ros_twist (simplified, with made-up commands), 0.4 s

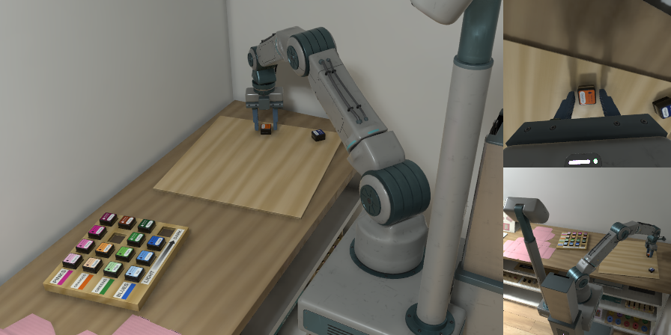R 593 -387 31, 0 -1 -100, -88 -48 0, 46. Base. Camera -219 945 877, 46 -70 -54, -85 -52 -5

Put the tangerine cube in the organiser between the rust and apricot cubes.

twist: {linear: {x: 0.000, y: 0.001, z: 0.000}, angular: {x: 0.00, y: 0.00, z: 0.00}}
gripper: {position: 0.020}
cmd_vel: {linear: {x: 0.000, y: 0.000}, angular: {z: 0.000}}
